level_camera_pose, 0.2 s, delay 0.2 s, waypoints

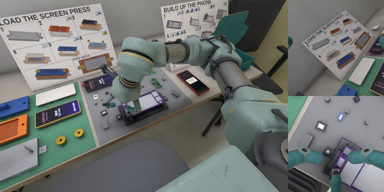R -82 406 316, -29 94 19, 87 17 47, 42, tips 0 -29 134, 25 14 135, -25 15 135. L -463 237 223, 25 6 97, 97 1 -25, 142, tips 0 82 147, 71 -41 147, -71 -41 147. Base. Head -27 49. Camera 1284, 0 76 65, 100 0 0
R480602329471594519587517547042t500500500i500500500m500500500 L384559306525506597597501475142t500500500i500500500m500500500 B500500500 E500500

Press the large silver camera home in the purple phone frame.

R480602329472594519587517547073t500484513i513508511m487508511 E502498
